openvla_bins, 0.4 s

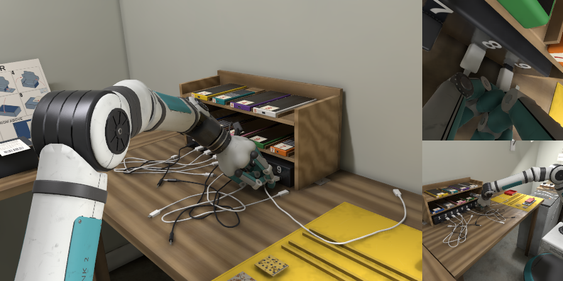R 134 100 995, 72 61 33, 26 21 -94, 1, tips 0 -1 137, -21 8 90, 1 12 147, 12 4 117, 10 -7 116. Base. Camera 459, -7 -94 -34

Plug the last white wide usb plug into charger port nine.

128 127 127 141 124 137 0 128 128 129 128 128 128 127 129 128 128 128 128 128 128 128 128 128 128
